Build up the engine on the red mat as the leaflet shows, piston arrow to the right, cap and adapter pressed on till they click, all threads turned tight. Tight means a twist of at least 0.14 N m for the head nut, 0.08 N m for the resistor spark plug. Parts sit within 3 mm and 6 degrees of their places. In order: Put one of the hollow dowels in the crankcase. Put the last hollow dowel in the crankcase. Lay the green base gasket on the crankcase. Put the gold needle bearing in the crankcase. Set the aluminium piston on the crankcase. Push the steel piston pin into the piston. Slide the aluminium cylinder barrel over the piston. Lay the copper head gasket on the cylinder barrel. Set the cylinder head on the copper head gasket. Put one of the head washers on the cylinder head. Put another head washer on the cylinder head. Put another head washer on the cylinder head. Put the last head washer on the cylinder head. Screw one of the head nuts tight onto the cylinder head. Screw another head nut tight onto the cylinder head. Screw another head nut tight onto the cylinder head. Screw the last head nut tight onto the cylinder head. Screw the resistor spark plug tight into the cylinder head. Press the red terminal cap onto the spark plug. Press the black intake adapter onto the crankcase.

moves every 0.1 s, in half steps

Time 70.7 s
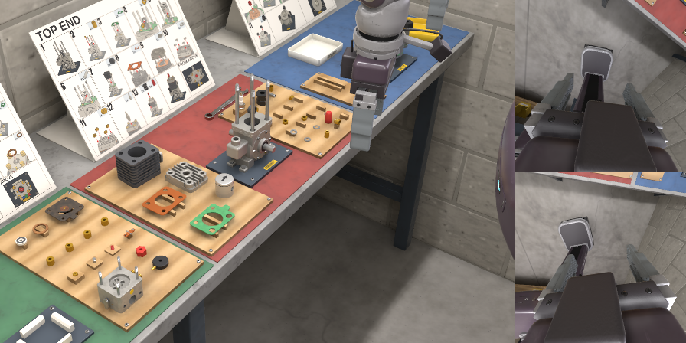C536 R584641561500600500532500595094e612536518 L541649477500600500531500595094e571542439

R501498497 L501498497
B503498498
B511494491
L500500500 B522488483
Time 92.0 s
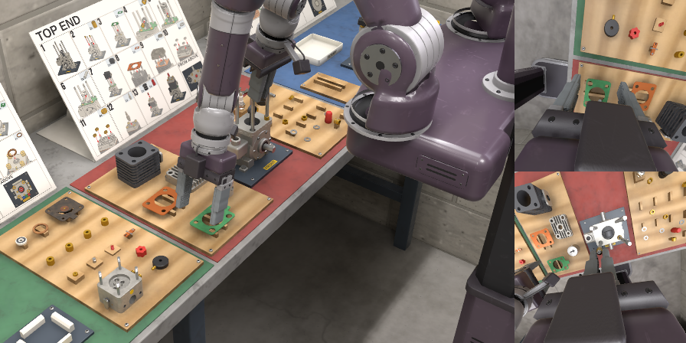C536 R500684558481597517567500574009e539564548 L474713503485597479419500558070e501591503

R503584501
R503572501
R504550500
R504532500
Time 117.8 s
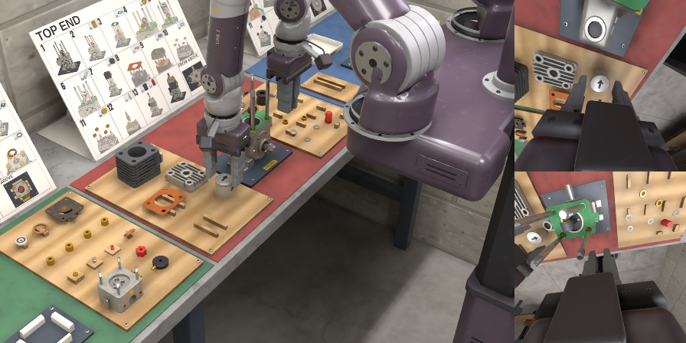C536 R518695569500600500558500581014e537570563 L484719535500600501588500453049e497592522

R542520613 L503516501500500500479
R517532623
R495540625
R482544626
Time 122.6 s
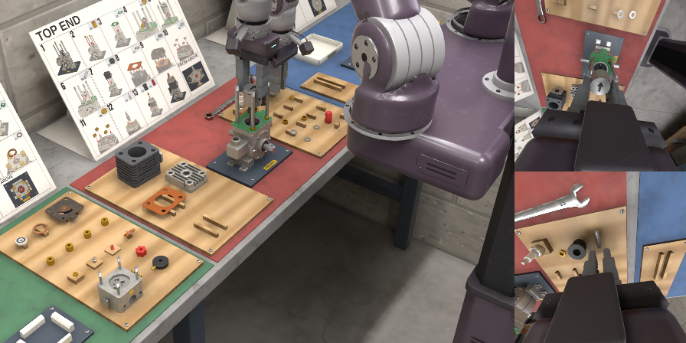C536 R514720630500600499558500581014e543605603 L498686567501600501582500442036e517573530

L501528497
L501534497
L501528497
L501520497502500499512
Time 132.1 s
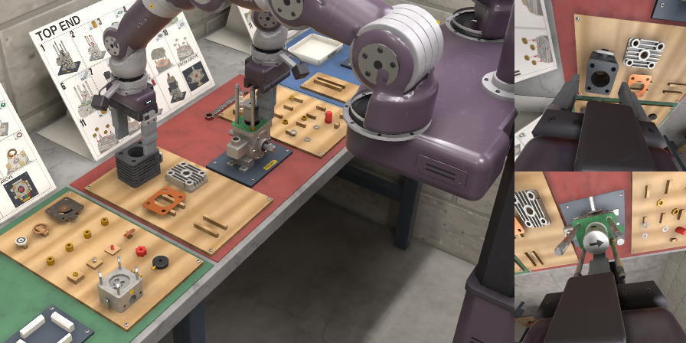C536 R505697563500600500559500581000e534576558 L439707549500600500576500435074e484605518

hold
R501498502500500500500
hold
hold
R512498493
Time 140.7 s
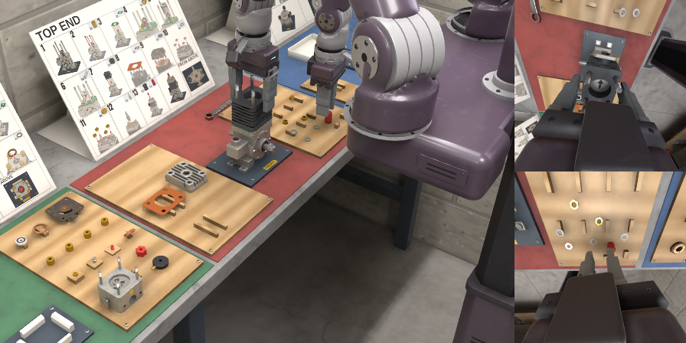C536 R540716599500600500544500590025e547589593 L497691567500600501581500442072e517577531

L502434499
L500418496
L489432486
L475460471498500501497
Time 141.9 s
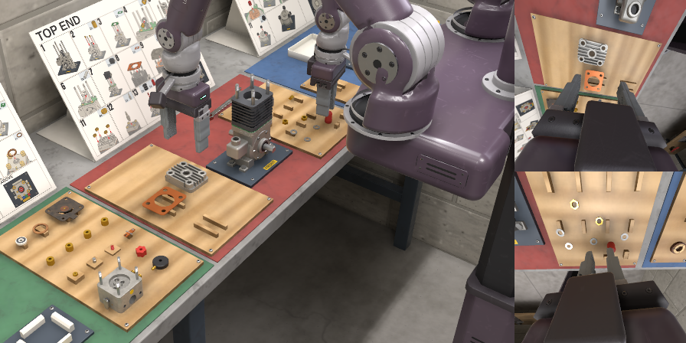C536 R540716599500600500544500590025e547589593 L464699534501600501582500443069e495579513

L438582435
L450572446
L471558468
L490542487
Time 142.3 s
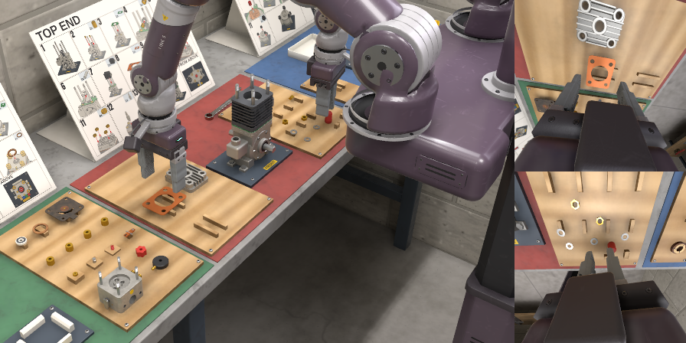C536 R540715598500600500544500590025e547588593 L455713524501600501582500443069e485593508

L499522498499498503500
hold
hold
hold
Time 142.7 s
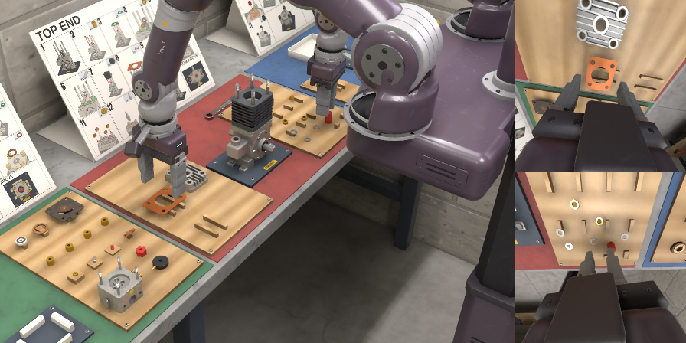C536 R540716599500600500544500590025e547588593 L455715525500600500582500443069e484596508

L502510499
L502522499
L502534499
L502538499
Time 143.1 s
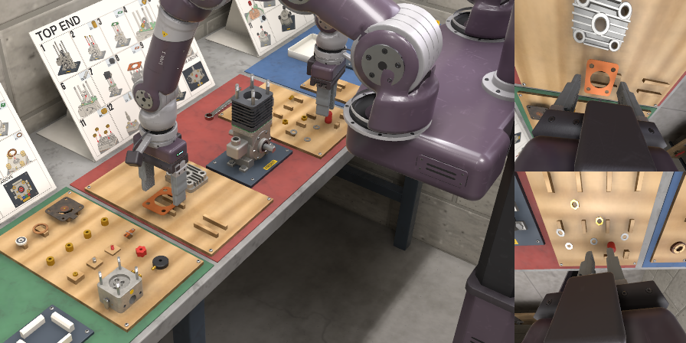C536 R540716599500600500544500590025e547589593 L455721524500600500582500443069e483600509

L502526499
L502512499
hold
hold
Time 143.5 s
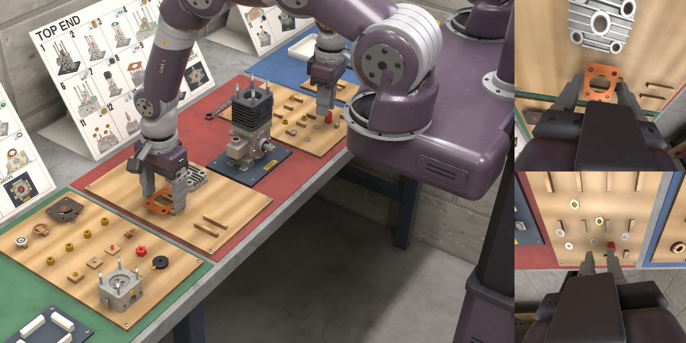C536 R540716598500600500544500590025e547588593 L455724524500600500582500443069e483604509

L500500500500500500484
hold
hold
hold
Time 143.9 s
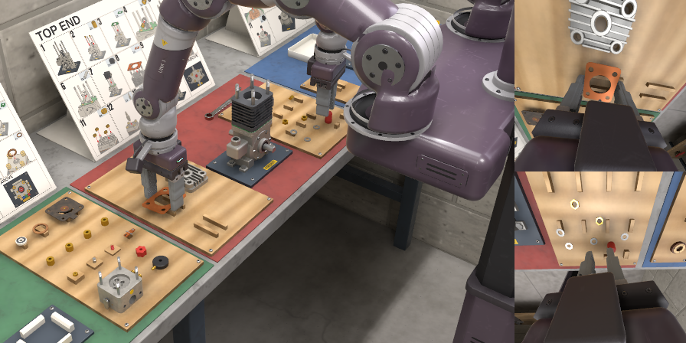C536 R540716599500600500544500590025e547589593 L454724524500600500582500443057e483604509

hold
hold
L502484499
L506466501
L515444512
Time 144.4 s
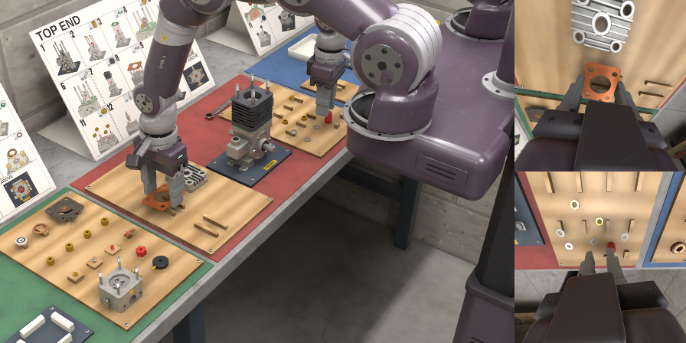C536 R540716599500600500544500590025e547589593 L455721525500600500582500443058e483601509

L529428524
L546412540
L558404551
L563402557
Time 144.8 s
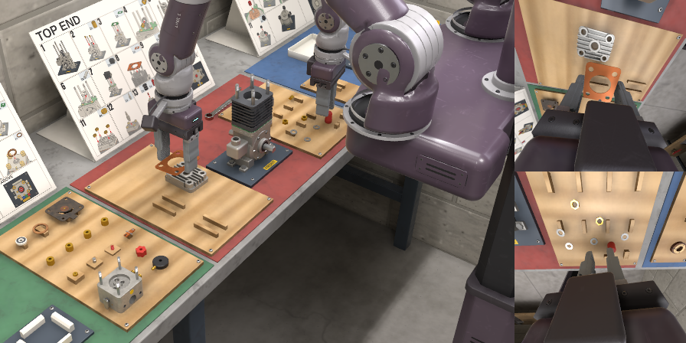C536 R540716599500600500544500590025e547589593 L463703533499600501582501443058e492584513

L565402559
L565400559501502497500
L566404561
L574418567
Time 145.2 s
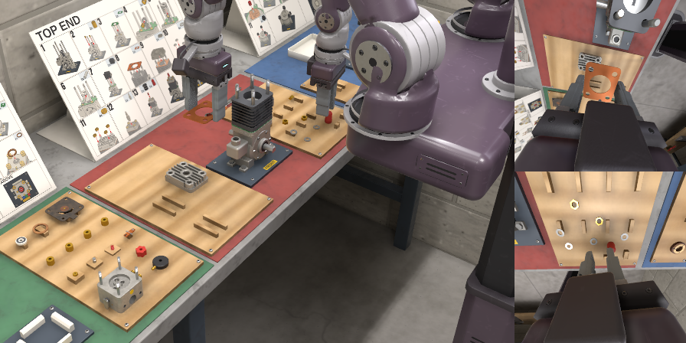C536 R540716599500600500544500590025e547589593 L476682546499600501582501443058e506568516

L581436574
L583462578
L577484572499502498500
L558504551
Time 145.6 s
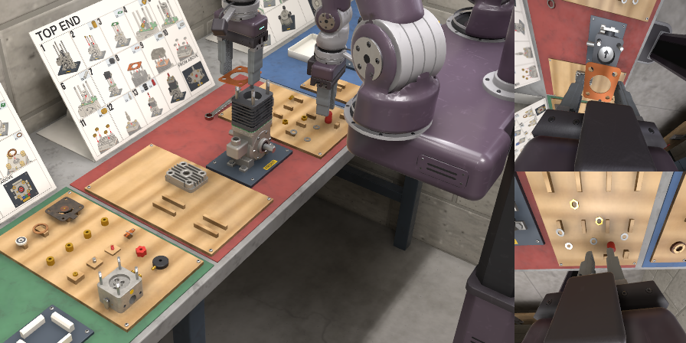C536 R540716599500600500544500590025e547589593 L493673562499600500582500442058e518564522

L535516530
L516522514
L506522501
L502512496502500499500
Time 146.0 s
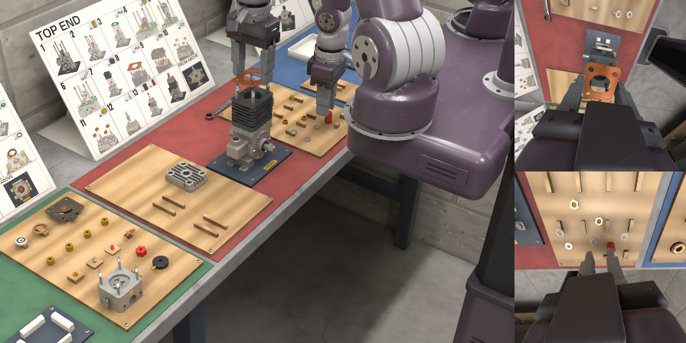C536 R540716599500600500544500590025e547589593 L497678567500600500582500442058e519567526

hold
hold
L502506499
L500514500
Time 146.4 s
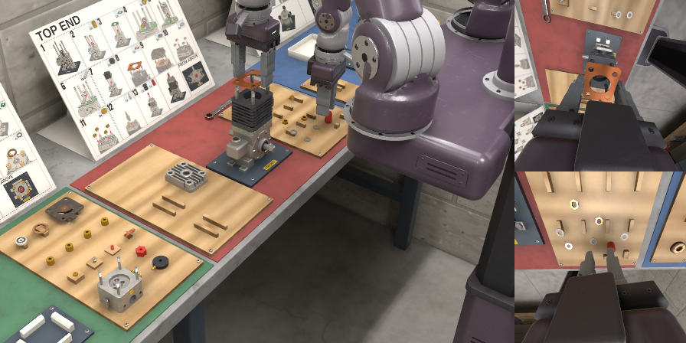C536 R540716599500600500544500590025e547589593 L498679567500600500582500442058e519568527

L499526498501500502500
L499532498
L502532499
L503526498500500500510
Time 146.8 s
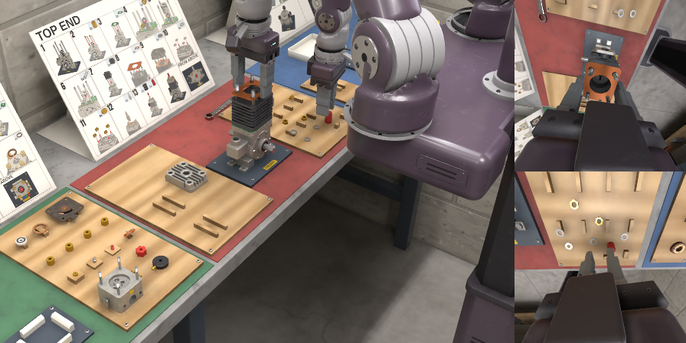C536 R540716599500600500544500590025e547589593 L497685567500600500582500442058e518573529

L502516496
L501504497
hold
hold
hold
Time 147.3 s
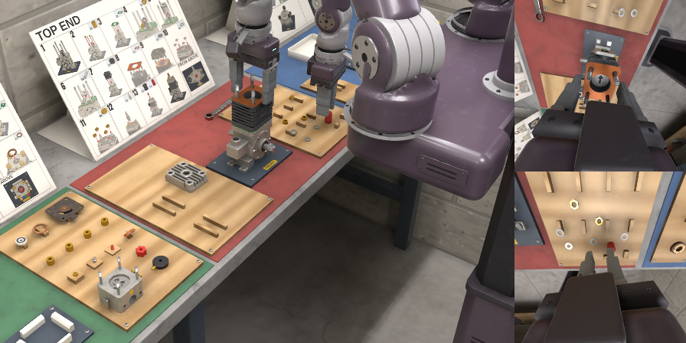C536 R540716599500600500544500590025e547589593 L497688567500600500582500442068e517574530

L501482497
L501462497
L498440497500496500500
L492430491500490500500
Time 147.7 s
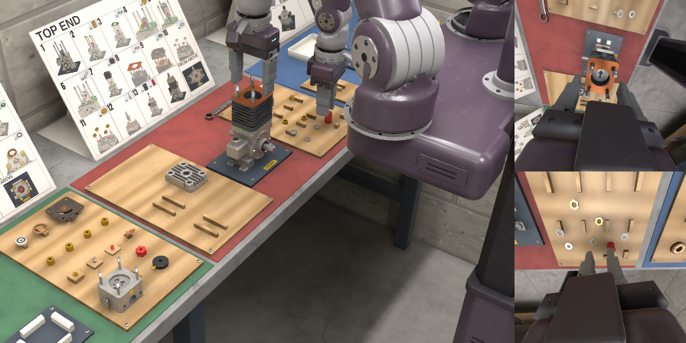C536 R540716599500600500544500590025e547589593 L497680567500600501582500443068e519569527

L472444477500476500500
L448472462500458500503
L422502450500434500500
L409528441499416498500
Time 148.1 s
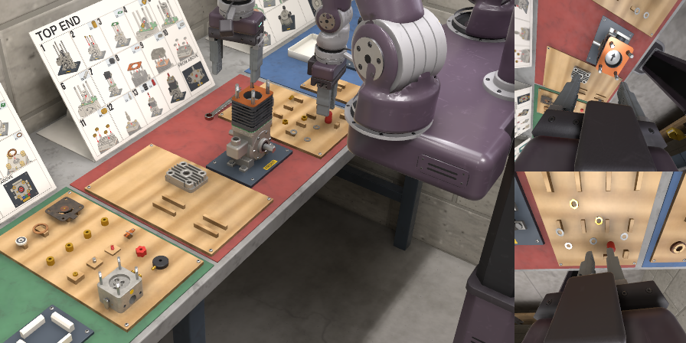C536 R541716599500600500544500590025e547589593 L487674560500600501596501471071e514565521

L419562444500408500500
L434592454498406501500
L446608463498406501500
L454614467499408503500
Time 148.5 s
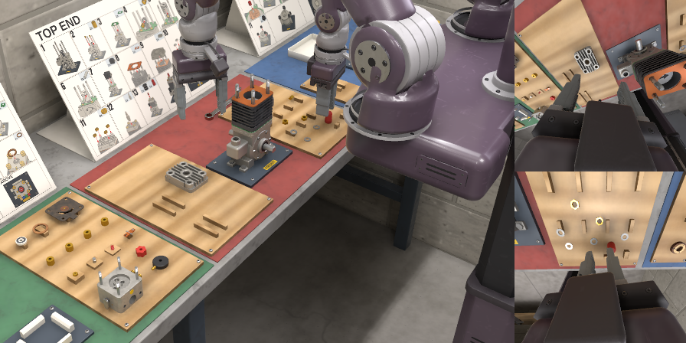C536 R540716599500600500544500590025e547589593 L471692550501600500592499540071e501578520

L461612470501418502500
L466602476501430502500
L481574484501458502500
L495546491502484503500
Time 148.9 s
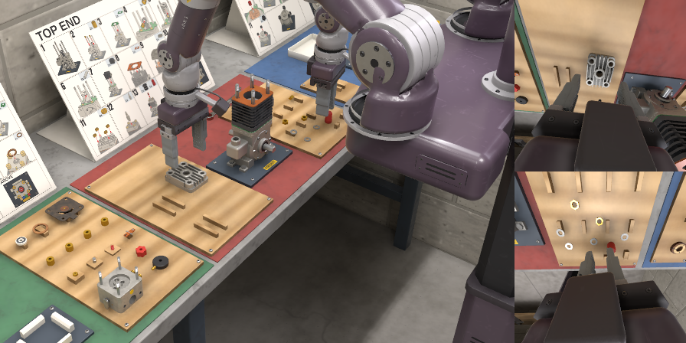C536 R540716599500600500544500590025e547588593 L464713545501600500562499579071e492596521

L501522497
hold
hold
hold
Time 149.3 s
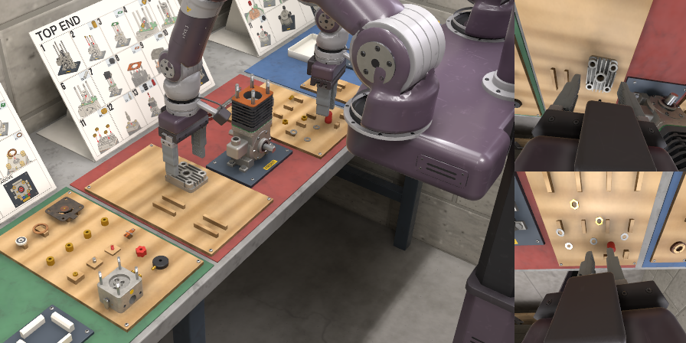C536 R540716599500600500544500590025e547588593 L464716545500600501560499580071e492598521

hold
hold
L502512499
L503526501
L502538499
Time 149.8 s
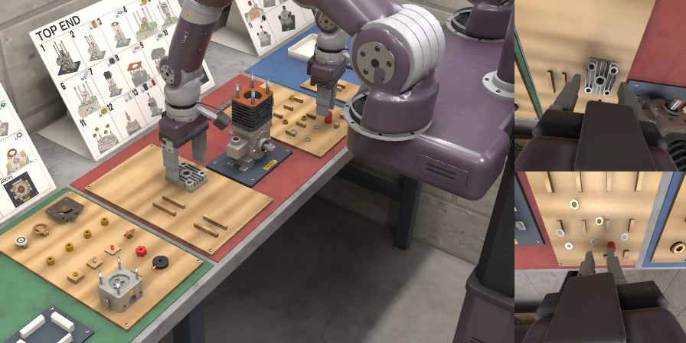C536 R540716599500600500544500590025e547589593 L464720545500600501560500580071e491601521

L502542499
L502530499500500500500
L502514499
L501504497
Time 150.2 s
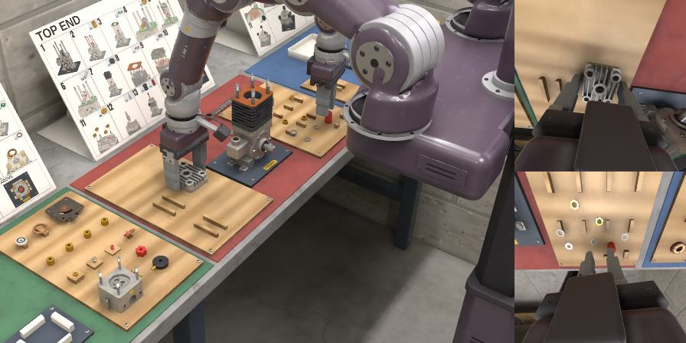C536 R540716599500600500544500590025e547588593 L464726545500600500561500580071e491607522

hold
L502498499
L502498499500500500474
hold
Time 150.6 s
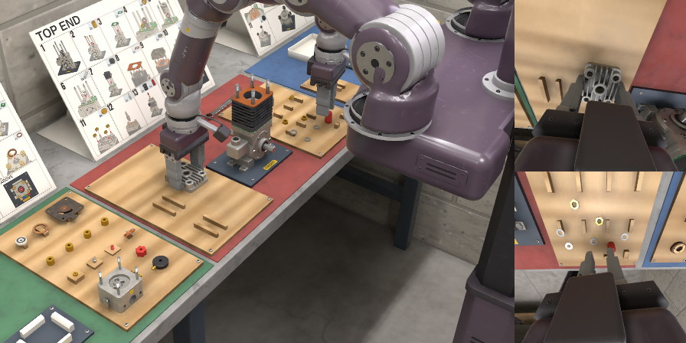C536 R540716599500600500544500590025e547589593 L464726545500600500561500580057e491608522

hold
hold
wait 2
L502480499
L503458501500504500500
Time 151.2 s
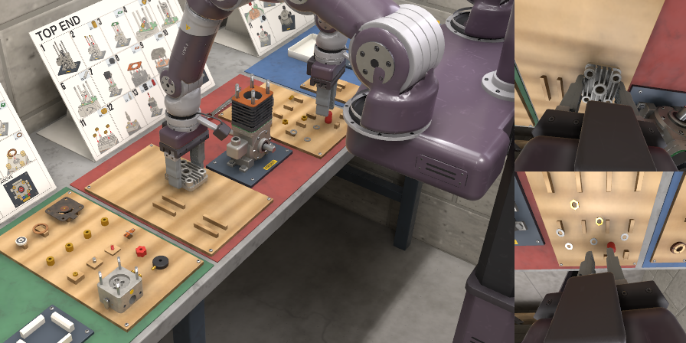C536 R540716599500600500544500590025e547589593 L464723545500600501561500579058e491606522

L514422508500526500500
L527394514500550500500
L535376518500568500500
L541368521497580499500
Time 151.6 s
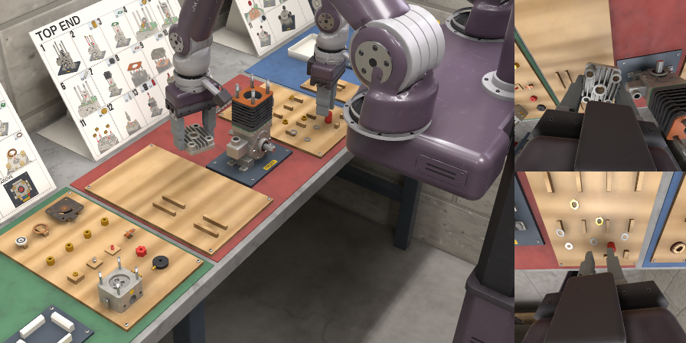C536 R540716599500600500544500590025e547589593 L469701548499600501587500549058e497587521

L544366525497584499500
L545370527499584498500
L556386534499586498500
L571408543499586498500
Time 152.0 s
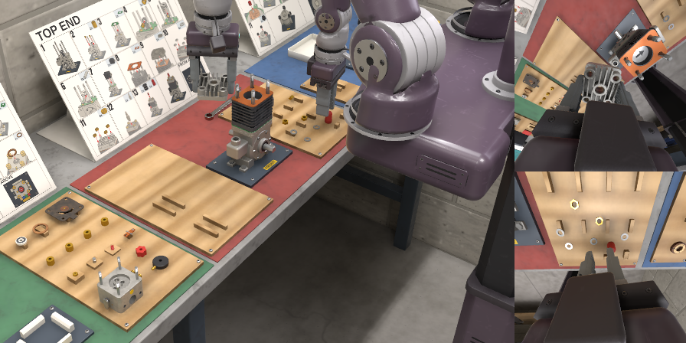C536 R540716599500600500544500590025e547589593 L480675556499600501599501488058e509567519

L585444553499580498500
L591478556499570498500
L571510546499552498500
L542532526501532497500
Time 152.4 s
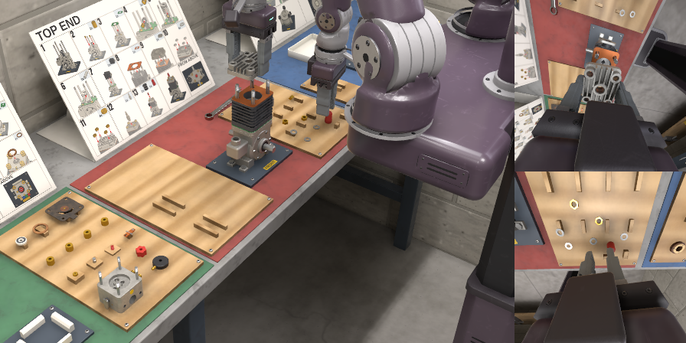C536 R541716599500600500544500590025e547589593 L496672566500600500584500446058e519564523

L520536509502516499500
L507528500
L502514496
hold
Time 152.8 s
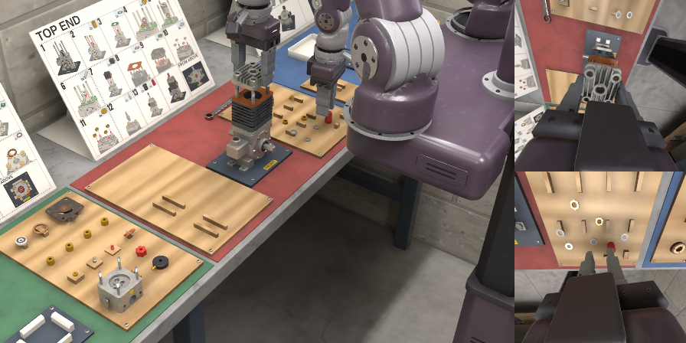C536 R540716599500600500544500590025e547589593 L498678567500600500581500442058e519568526

hold
L502498499
hold
L499504498
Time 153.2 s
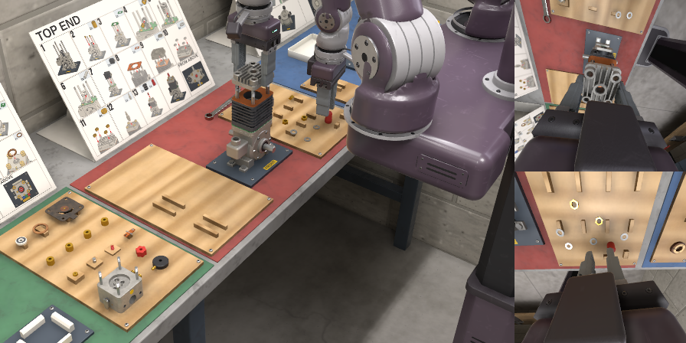C536 R540716599500600500544500590025e547589593 L498678567500600500581500442058e519568526

L499514498
L501528497
L502536496
L502532499
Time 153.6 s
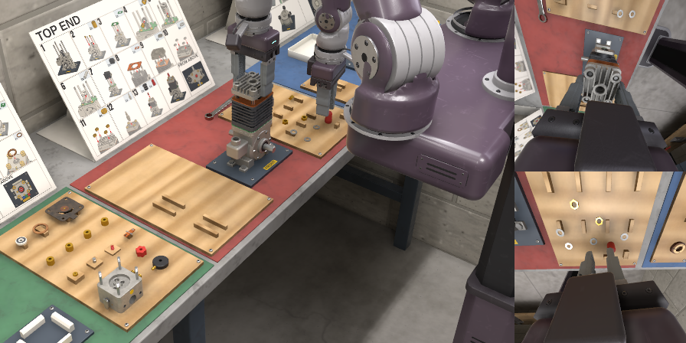C536 R540716599500600500544500590025e547589593 L498685567500600500581500442058e518572528

L501524497500500500510
L501512497
hold
hold
hold
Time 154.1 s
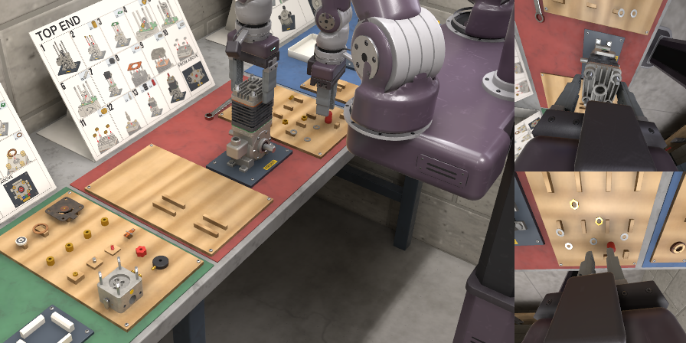C536 R540716599500600500544500590025e547589593 L497687567500600500581500442068e518574530

hold
R499488494 L501480497
R492482486 L501460497
R477490463 L500446493500496500500
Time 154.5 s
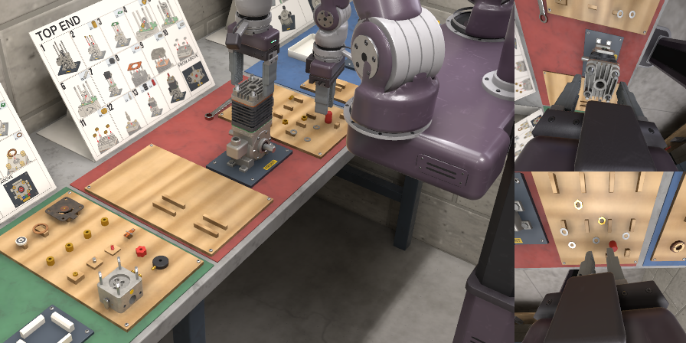C536 R539714597500600500544500590025e546587592 L497682567500600500582500442068e518571528

R463504443 L494444483500490500500
R458514439 L475462459502470499500
R465520447 L456486433500446500500
R479526466 L441502407500426500500
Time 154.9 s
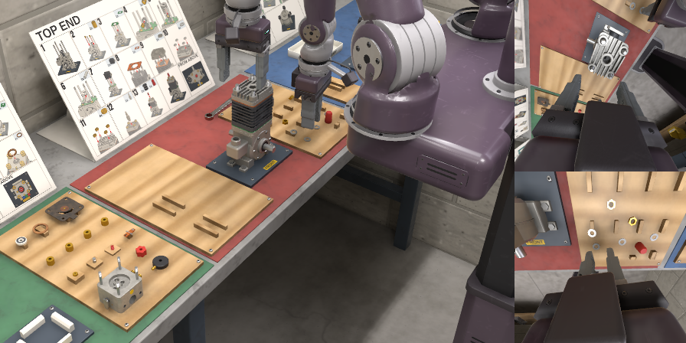C536 R531717586501600500544500590025e539589582 L491676557500600501595500469068e517564521

R493530485e494532487 L431508388500412500500e473492472
R501520494 L428512380498404501500e448490445
L428514380499404498500
R502498499 L428514380500404500500
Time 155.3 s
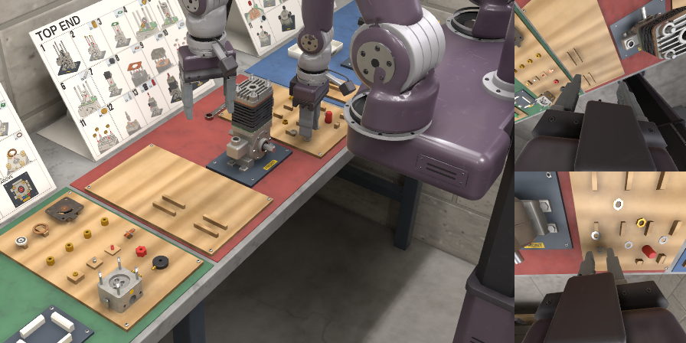C536 R530721585500600500544500590025e538594580 L475679531501600502593499538068e506562509

L425516379498402501500
L426516381496404500500
L430516386496408500500
L443516404497422502500
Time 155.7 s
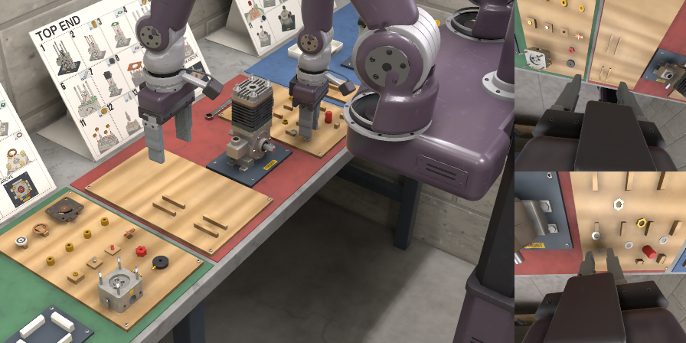C536 R530721584500600500544500590025e538594580 L460682506501600501546499589068e495565495

L458518427498442501500
L476526458498468501500
L492530484497486502500
L498520497
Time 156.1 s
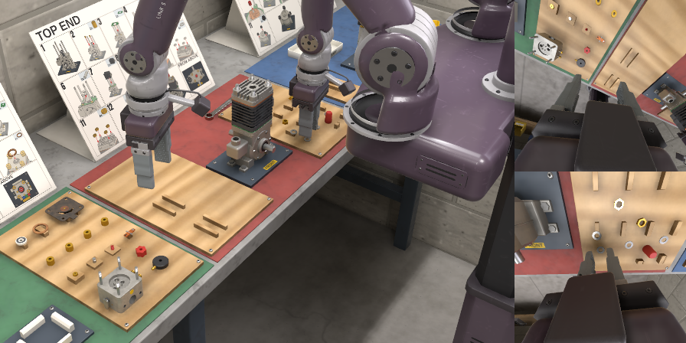C536 R530721584500600500544500590025e538594580 L455688499501600500526500597068e489569489

L501506502499500503500
L503498501
hold
hold
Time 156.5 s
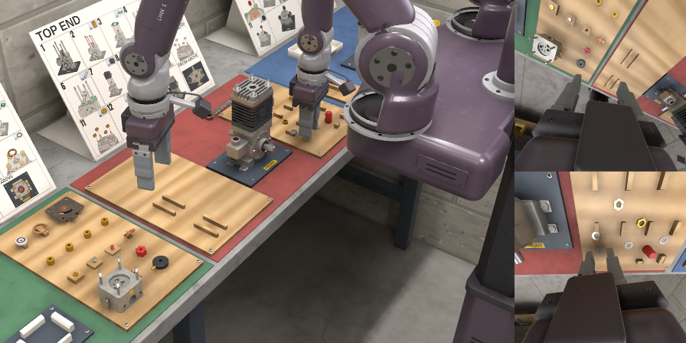C536 R530721584500600500544500590025e538594580 L455688499500600500526500596068e489570489

hold
hold
L502498503
hold
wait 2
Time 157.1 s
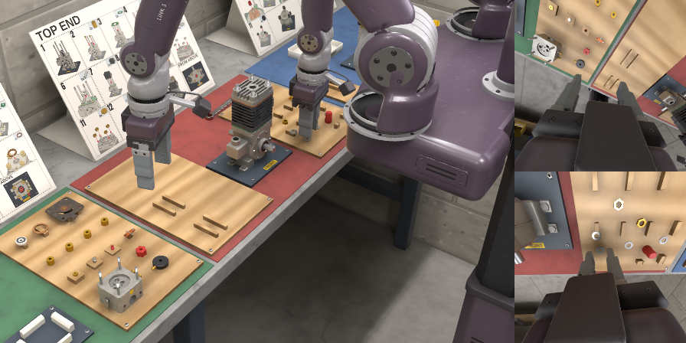C536 R530721584500600500544500590025e538594580 L455688499499600500526500596068e489570490

R503514501
R503526501e502530499 Le497502502
R503524501e505528497 L502498499e497500502
R502516499 Le499500498
